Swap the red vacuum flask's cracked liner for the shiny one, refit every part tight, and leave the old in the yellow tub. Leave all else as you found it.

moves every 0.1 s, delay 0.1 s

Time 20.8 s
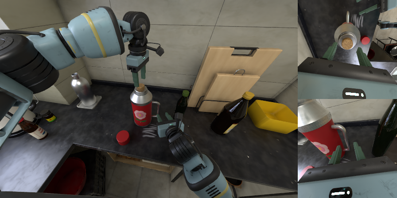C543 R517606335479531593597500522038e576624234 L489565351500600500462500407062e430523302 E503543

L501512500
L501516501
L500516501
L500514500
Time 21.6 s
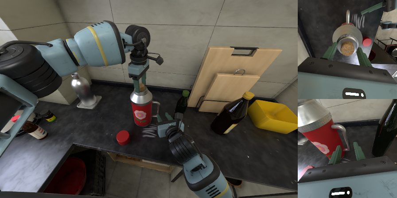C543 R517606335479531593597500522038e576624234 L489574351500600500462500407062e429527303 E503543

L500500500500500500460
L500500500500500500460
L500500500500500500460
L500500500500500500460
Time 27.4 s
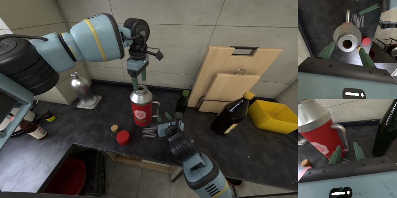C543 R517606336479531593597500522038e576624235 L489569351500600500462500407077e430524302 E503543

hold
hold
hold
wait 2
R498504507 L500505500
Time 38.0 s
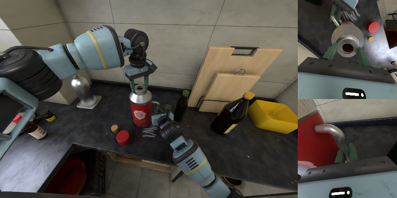C543 R511615355479531593598500522013e569621246 L488577351500600500424500435061e428529303 E503543

L500500500500450500500
L501500500500449500500
L501500500500449499500e500494499
L501500501500449499500
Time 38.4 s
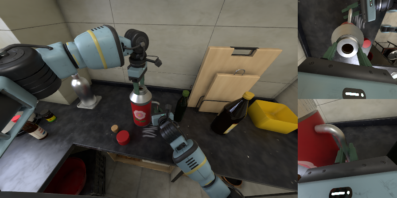C543 R512615355479531593598501522013e569621246 L488577351499600500480500402061e428528303 E503543

L500500501500449499500
L500500501500449500500
L500500501500449500500
L500500501500449500500
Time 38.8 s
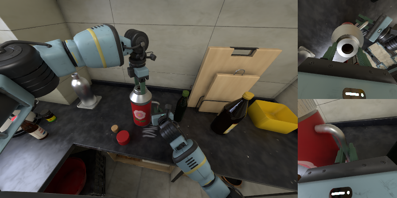C543 R511615355479531593598501522013e568621247 L488577351500600500554500416061e428527303 E503543

L500500501500449500500
L500500501500449500500e500494499
L500501501500449500500
L500501501501449500500
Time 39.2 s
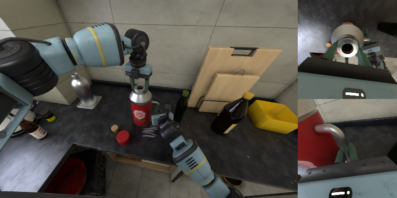C543 R511615355479531593598500522013e568621247 L488577351499600499597500476061e429524302 E503543

L499501502501449499500
L499501502500449499500
L499500502500449499500e501492498
L499501502501449500500
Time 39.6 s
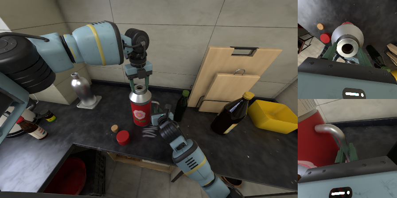C543 R511614355479531593598500522013e568621247 L488576351500600499587501550061e429523302 E503543

L499501502501449500500
L498501502501449500500
L498501502501449500500
L498501501500454500500
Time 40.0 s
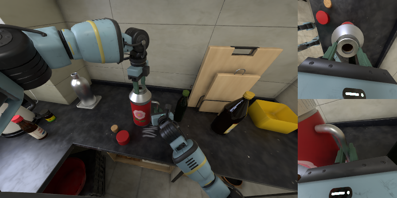C543 R511614355479531593598500522013e568621246 L489576351500600499519501598061e430518300 E503543

L498501501500463500500
L498501501500476500500
L498501501500489500500
hold
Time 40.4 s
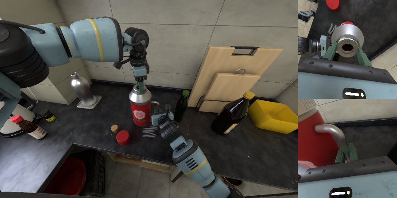C543 R511614355479531593598500522013e568621246 L489576351501600500474501597061e430517300 E503543

hold
L500500500
hold
hold
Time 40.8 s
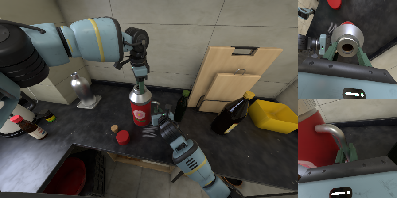C543 R511614355479531593598500522013e569621246 L489576351500600500472500596061e431517300 E503543

hold
L500500500
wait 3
L500500500500500500514
hold
hold
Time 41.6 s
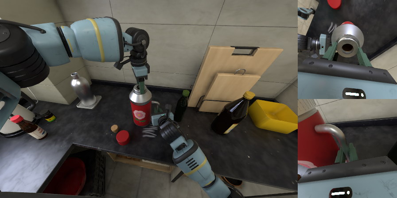C543 R511614355479530593598500522013e569621246 L489576351500600500472500596071e431517300 E503543

hold
hold
L499499500500505500500
L498499500500513500500
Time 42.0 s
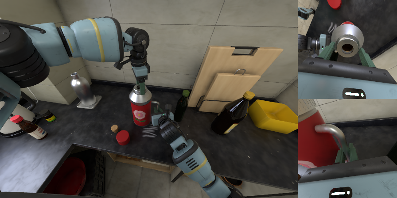C543 R511614355479531593598500522013e569621246 L489575351500600500473500596075e431517300 E503543

L498499500500527500500
L499499500500541500500
L500500501501550500500
L500501500501552500500
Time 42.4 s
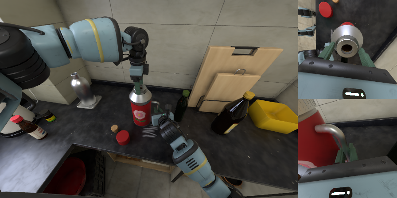C543 R511614355479531593598500522013e569621246 L488575351500600500530500596075e429519300 E503543

L500500500500552501500
L500499500500552501500
L500500500500552500500
L500500500500552500500
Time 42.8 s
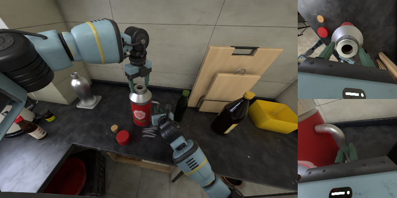C543 R511614355479531593598500522013e569621246 L488575351500600500583500555075e429521301 E503543

L500500500500552500500
L500501500500552500500
L500500500500552500500e499503500
L500500500500552500500
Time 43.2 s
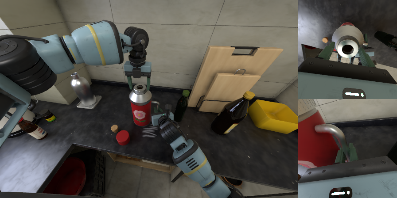C543 R511614355479531593598500522013e569621246 L488575351500600500598500480075e429524302 E503543

L501500500500552500500
L500500500500552500500
L500500500500552500500
L500500500500552500500
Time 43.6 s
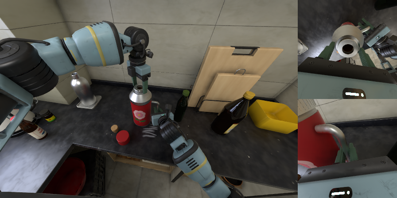C543 R511614355479531593598500522013e569621246 L488575351500600500555500417075e428526302 E503543

L500500500500553500500
L500500500500553500500e498500499
L500500500500552500500
L501500500500552500500
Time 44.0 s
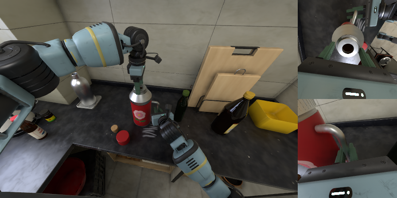C543 R511614355479531593598500522013e569621246 L488575351500600500480500402075e428527302 E503543

L500500500500552500500
L500500500500552500500
L500501500500544500500
L500502500500530500500
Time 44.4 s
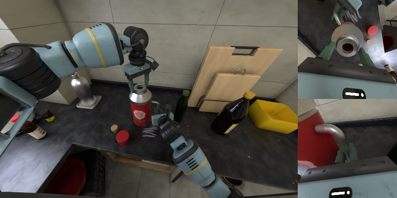C543 R511614355479531593597500522013e569621246 L488575351500600500417500444075e428528303 E503543

L500502500500517500500
hold
hold
L501500499500500500460
